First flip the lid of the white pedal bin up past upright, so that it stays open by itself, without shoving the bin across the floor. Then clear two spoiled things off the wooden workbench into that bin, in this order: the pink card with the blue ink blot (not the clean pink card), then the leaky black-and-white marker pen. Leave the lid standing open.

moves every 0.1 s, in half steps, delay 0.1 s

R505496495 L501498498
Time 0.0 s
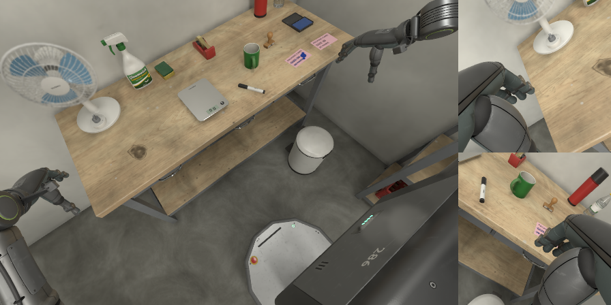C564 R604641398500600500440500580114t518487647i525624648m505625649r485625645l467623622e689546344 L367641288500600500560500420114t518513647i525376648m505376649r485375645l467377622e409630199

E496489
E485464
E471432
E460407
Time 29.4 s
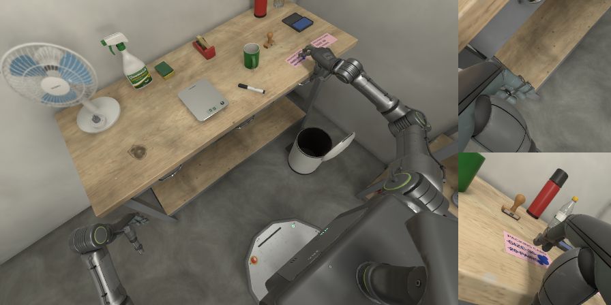C564 R583691458479586547466448579114t518487647i528624648m507625649r488548579l475547571e667685360 L396714263527589463525457413114t518513647i525376648m505375649r485375645l467377622e411694190

R493534508
R498520501
R500510500
R502506499
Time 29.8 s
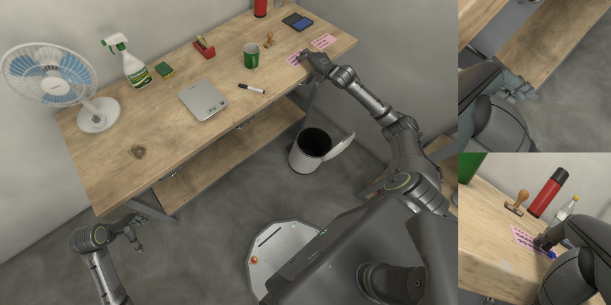C564 R582696460479584550467446577114t518487647i528625648m507626649r488548579l475547571e663692358 L396714263527589463525457413114t518513647i525376648m505375649r485375645l467377622e411694191

Rm501498500
hold
Ri500498501m501497501
hold
R506502490
R510502480i500497501m500496501
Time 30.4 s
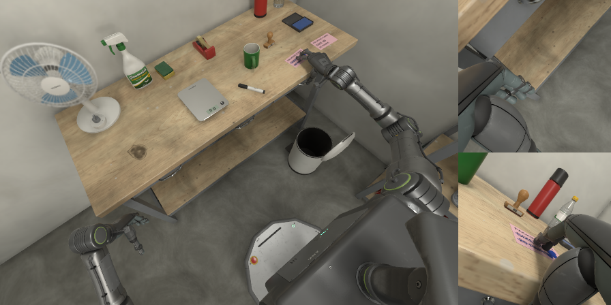C564 R582697460479584550467445577114t518487647i528626648m507626649r488548579l475547571e663693358 L396714263527589463525457413114t518513647i525376648m505375649r485375645l467377622e411694191

R519502465498500501500
R524504453501500502500 L502498499
R530508446506500504500i500496501m500495500
R530510442511500504500m500494500
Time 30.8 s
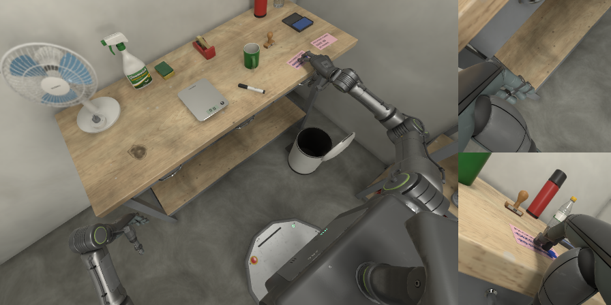C564 R584697455478583551468444577114t518487647i528625648m507626649r488548579l475547571e668691356 L396714263527589463525457413114t518513647i525376648m505375649r485375645l467377622e411694191

R530512442513500505500
R529512440512500506500
R529510440509500505500i499497501
R528510442506500504500m501496501
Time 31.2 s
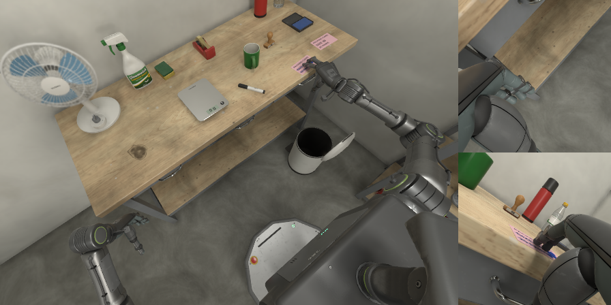C564 R589698446476578557470438572114t518487647i529625648m507625648r488548579l475547571e678690348 L396714263527589463525457413114t518513647i525376648m505375649r485375645l467377622e411694191

R526508448505500502500
R522506458
R515504471501500502500
Ri500496501m500495502
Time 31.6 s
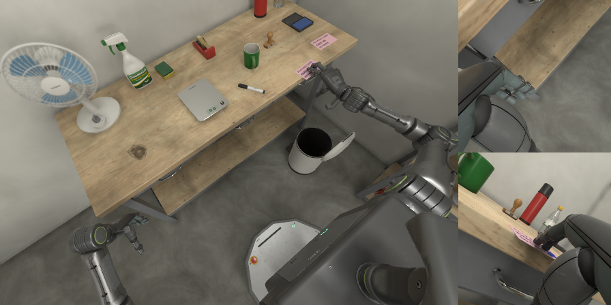C564 R592699439474575560470434569114t518487647i528625648m508626649r488548579l475547571e685687342 L396714263527589463525457413114t518513647i525376648m505375649r485375645l467377622e411694191

Ri499494501
Ri499494501m500494501
Ri499492502
Ri499488504
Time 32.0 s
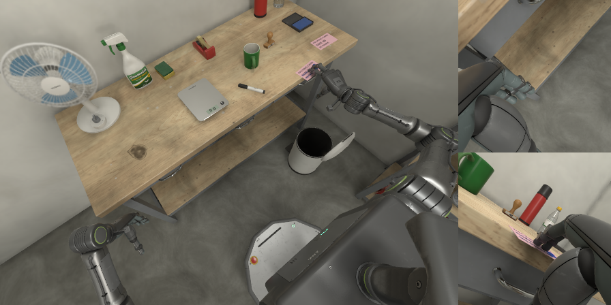C564 R593698438474575561471434569114t518487647i528623648m508625649r488548579l475547571e687686341 L396714263527589463525457413114t518513647i525376648m505375649r485375645l467377622e411694191

Ri499487504m499494501
R504500498t500503501i500495502m500498500
R504492498t500507501i501499500m500500499
R504486500499500498500t500510501i501500500m500501500
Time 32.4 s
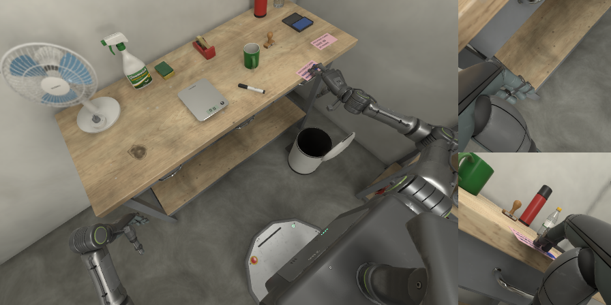C564 R593698437474575561471434569114t518489647i528622649m508624649r488548579l475547571e687686341 L396714263527589463525457413114t518513647i525376648m505375649r485375645l467377622e411694191

R503484501503502501500t500510500
R502486504508502503500t500510500
R500486504513502505500t500510500
R500488504516504506500t500510500
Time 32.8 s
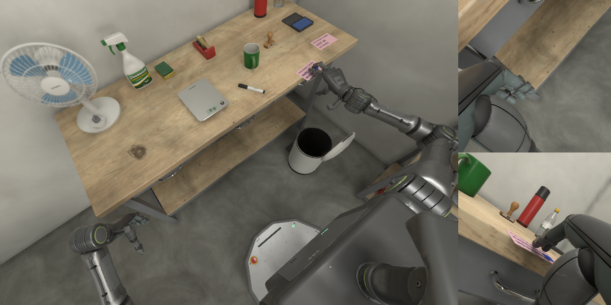C564 R593696438474574562472432568102t518502648i528620650m508625649r488548579l475547571e688684341 L396714263527589463525457413114t518513647i525376648m505375649r485375645l467377622e411694191

R501488506519504507500t500511500
R499488507519504507500t500511500
R499488507519504507500t500511500
R498488505519504507500t500511500
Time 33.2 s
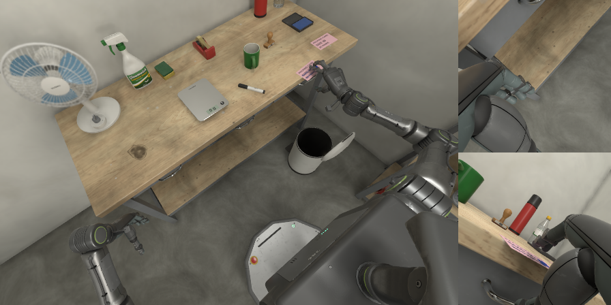C564 R593694440473566570475425562089t518516648i528620650m508625649r488548579l475547571e686689340 L396714263527589463525457413114t518513647i525376648m505375649r485375645l467377622e411694191

R498488505519504507500t500511500
R499488507520504508500t500510500
R499490507520504508500t500509500
R499490507519504507500t500508500
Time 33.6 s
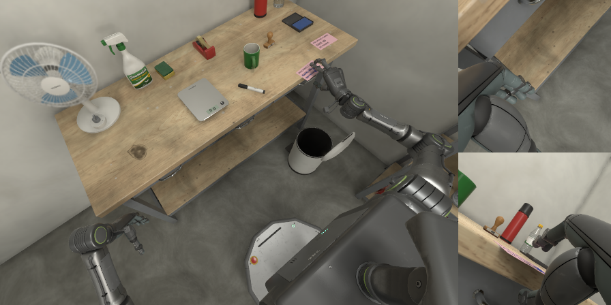C564 R592692441472558576480418554076t518529648i528620650m508625649r488548579l475547571e684694338 L396714263527589463525457413114t518513647i525376648m505375649r485375645l467377622e411694191

R500492504519504507500t500500499m500499500
R500492504519504507500t500499499i500499500m500496500r500500499
R499494503516502506500t500497500i500501500m500499500
R497494504513502505500t500502501i500499499m500497500
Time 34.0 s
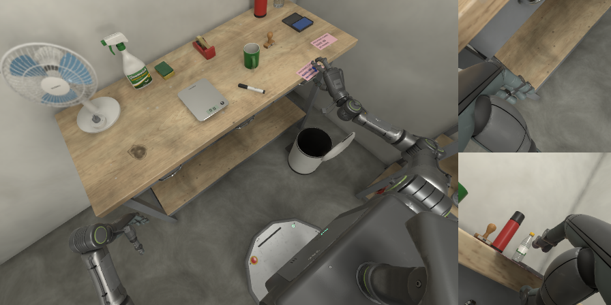C564 R592691443471549582484413546070t518532647i528617651m508622649r488548579l475547571e681700336 L396714263527589463525457413114t518513647i525376648m505375649r485375645l467377622e411694191

R499494503t500504501i500497499m500494500
R499494503508502503500t500505500i500494499m500491500
R499496503t500501500i500495498m500490500
R499498503506502504500t500501500i500495499m500489500
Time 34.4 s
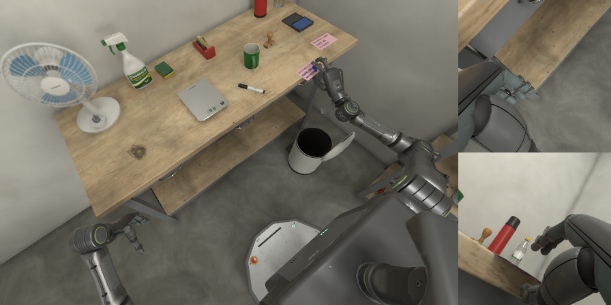C564 R592690444471544585486410542060t518536648i528611650m507615649r488548578l475547571e679703336 L396714263527589463525457413114t518513647i525376648m505375649r485375645l467377622e411694191

R497498504508502503500i500493500m500489500
R497498504508502503500i500491500m500489500
R496498502508500503500t500501500i500489500m500490500
R498498501506500504500i500490500m500490500
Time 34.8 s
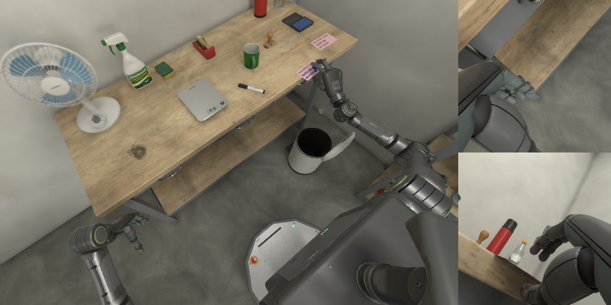C564 R591690444472540587487409538047t518536648i528602649m507600649r488548578l475547571e677706335 L396714263527589463525457413114t518513647i525376648m505375649r485375645l467377622e411694191

R498496501505500502500i500490500m500489500
Ri500490500m500489500
R500498500503500501500i500490500m500489500
Ri500489500m500490500
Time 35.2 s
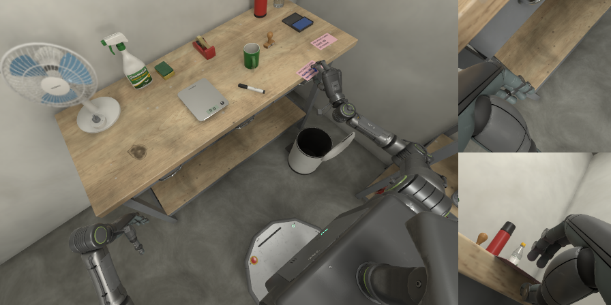C564 R591689445471538588488407536033t518537648i528588650m507586649r488548578l475547571e675708335 L396714263527589463525457413114t518513647i525376648m505375649r485375645l467377622e411694191

Ri500489500m500494500
Rt500504500i500494500m500494500
Ri500494500m500494500
Rt500505500i500494500m500494500
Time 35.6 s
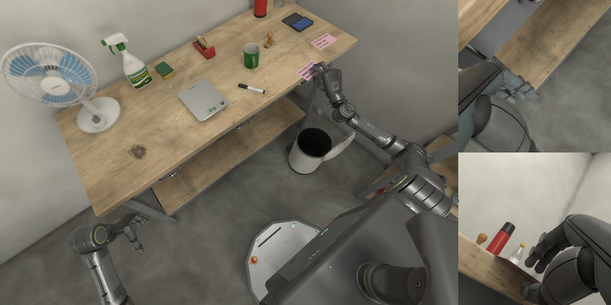C564 R591690445471537588489407535020t518539648i528577650m507577650r488548578l475547571e675708335 L396714263527589463525457413114t518513647i525376648m505375649r485375645l467377622e411694191

Rt500505500i500493500m500494500
Rt500505500i500493500m500494500
Rt500505499i500493499m500494499
Rt500505499i500493499m500494499
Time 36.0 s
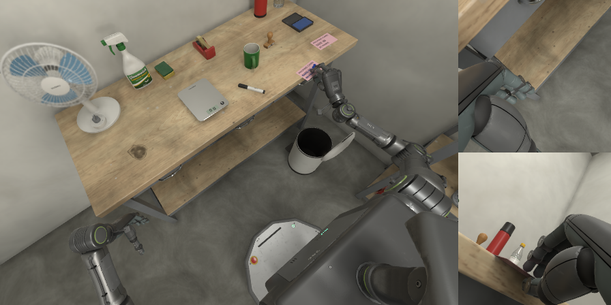C564 R591690445471537588489407536006t518545648i528568650m507569650r488548578l475547571e675708335 L396714263527589463525457413114t518513647i525376648m505375649r485375645l467377622e411694191

Rt499505500i500494500m500495500
R505496491t499499500i501500500m500495500
R515494480497500499500t500502499i500498499m500499499
R528490462495500498500t501508497i499497498m500498498r500500498l500500499
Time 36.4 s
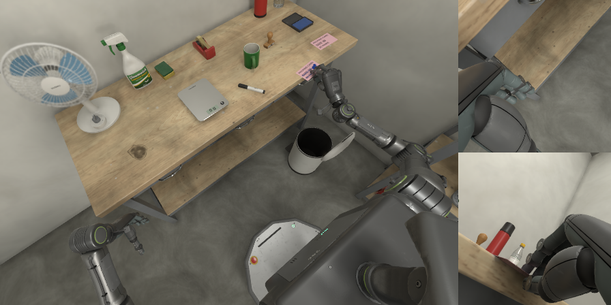C564 R591689444471537588489407535001t518546649i529564650m508564650r488548578l475547571e675708334 L396714263527589463525457413114t518513647i525376648m505375649r485375645l467377622e411694191

R543486442492500497500t502513495i498495498m500497497r500500496l501500497
R551486431492502497500i498495498m499495498
R551486431492502497500i499494498m499495498r500500496l501501497
R539490448492500497500t501510497r500500497l501501497
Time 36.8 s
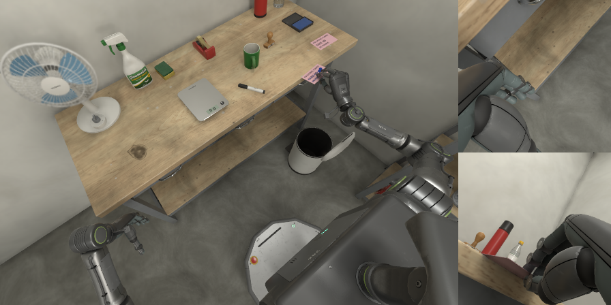C564 R597688436472541587488409539000t518549647i528564649m507565649r488548575l475547568e685700331 L396714263527589463525457413114t518513647i525376648m505375649r485375645l467377622e411694191

R525492468495500498500r500500497
Rt501509497r500501497l500500497
hold
R501498497m500495497r500501497l500500497
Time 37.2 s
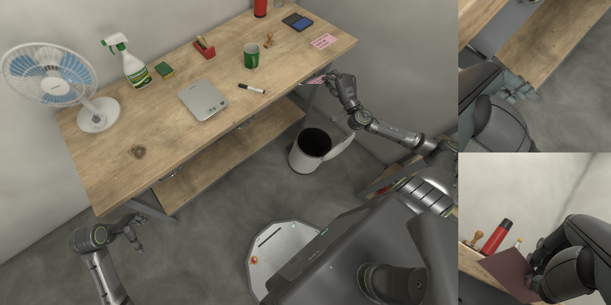C564 R601687431472544586487410542000t518550647i528563649m507564649r488548571l475548564e693691329 L396714263527589463525457413114t518513647i525376648m505375649r485375645l467377622e411694191

hold
R501502497r500501497l500501498
R505524491496502495500
R507554486489504490500
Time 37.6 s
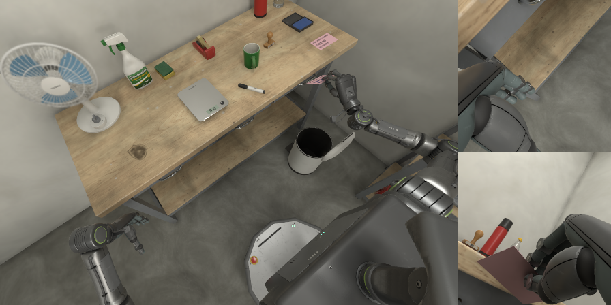C564 R601687431472544586487410542000t518550647i528563649m507564648r489549568l474548561e693691329 L396714263527589463525457413114t518513647i525376648m505375649r485375645l467377622e411695191

R510588480478504482500r499502499l500501500
R512614479469504477500
R514626482464500475500
R514632487460498472500
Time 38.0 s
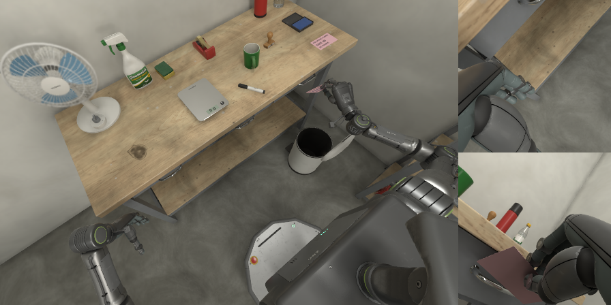C564 R603702428479556580480417552000t518550647i528563649m507564648r488551567l474549561e692696325 L396714263527589463525457413114t518513647i525376648m505375649r485375645l467377622e411694191

R514630493458496473500
R516630497456494472500
R520628499454492473500
R521630501455490475500
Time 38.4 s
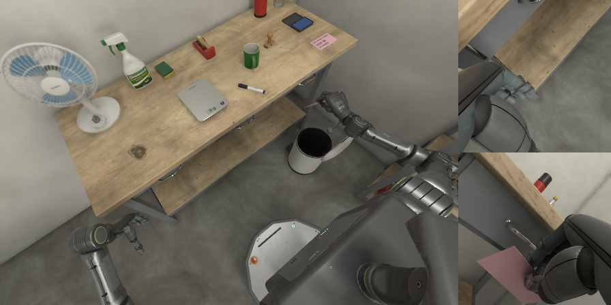C564 R606724426488575566468435568000t518550647i528563649m507564648r488551567l474550561e690702321 L396714263526589463525457413114t518513647i525376648m505375649r485375645l467377622e411694191

R524632504455488475500
R526636503456486477500
R527636505456486477500
R526636503457486479500
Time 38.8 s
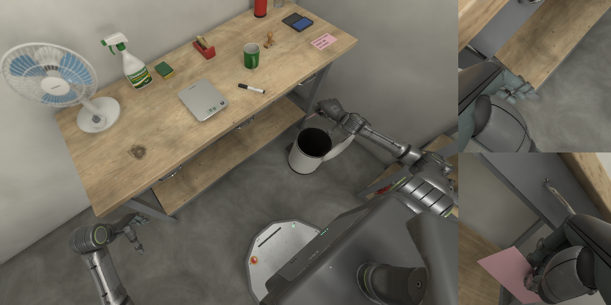C564 R610746426496589545456458579000t518550647i528563649m507564648r488551567l474550561e687705322 L396714263526589463525457413114t518513647i525376648m505375649r485375645l467377622e411695191

R526636503457484479500
R525636501457482479500
R525636501455482479500
R523632502456482481500
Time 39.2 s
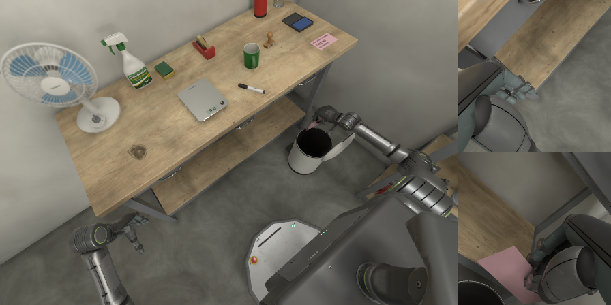C564 R614769426504597523445483582000t518550647i528563649m507564648r488551567l474550561e679711325 L396714263526589463525457413114t518513647i525376648m505375649r485375645l467377622e411694191

R523628502456482481500
R523624502457480483500t502508498i498494498
R524618500459480484500
R523612498460480486500
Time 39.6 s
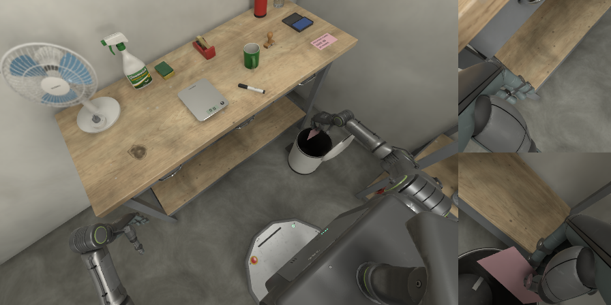C564 R619790426513599499437509577000t518549647i528563649m507564648r488551567l474550561e667717332 L396714263526589463525457413114t518513647i525376648m505375649r485375645l467377622e411694191

R520602495466482489500
R515592495473484491500
R512584492480486494500
R511580490482486495500
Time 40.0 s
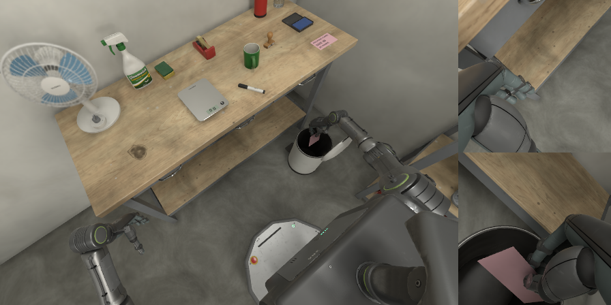C564 R622807425519596482431526567000t518550648i528563649m507564648r488551567l474550561e652719342 L396714263526589463525457413114t518513647i525376648m505375649r485375645l467377622e411694191

R506576490489488496500
R505568491495490498500
R504548494
R503524496
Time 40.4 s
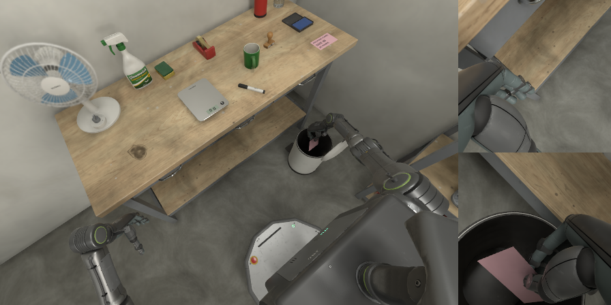C564 R623819423522595477427532560000t518550648i528563649m507564648r488551567l474550561e640718349 L396714263526589463525457413114t518513647i525376648m505375649r485375645l467377622e411694191

hold
hold
hold
Rt502508497m500496498
Rt501500500i500505501m499493495
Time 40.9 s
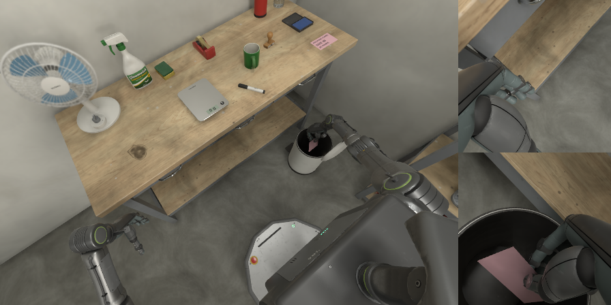C564 R624821423522595478427532560000t518550647i528563649m507564648r488551567l474550561e636718351 L396714263527589463525457413114t518513647i525376648m505375649r485375645l467377622e411694191

Rt500478504i500525504m498486479r500499502
Rt499463504i494548502m498483459r500500504l501499502
Rt499454501i492547498m500493454r500498509l501498506
Rt500460496i493531495m501501469r500498505l501498508
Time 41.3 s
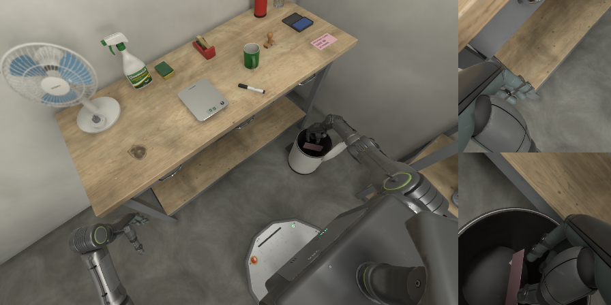C564 R624821423522595478427532560035t518521652i525602653m505547614r488550570l474549562e636718351 L396714263527589463525457413114t518513647i525376648m505375649r485375645l467377622e411694191

Rt500474495i495514495m502505484r500499503
Rt500487497r500500502l500499504
Rm501502496l500500502
Rr500500502l500500501
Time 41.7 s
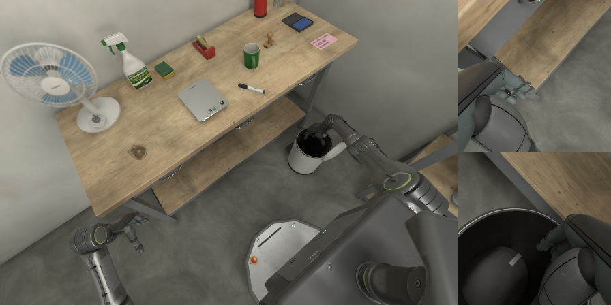C564 R624821423522595478427532560080t518488647i518619649m507551590r488549576l474547570e636718351 L396714263527589463525457413114t518513647i525376648m505375649r485375645l467377622e411694191

Rm500500499r500500502
hold
Rr500499502
Rr500499501
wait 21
R490472498500492504500t500503501i500502500
R479442497497480508500t500505501i499500500
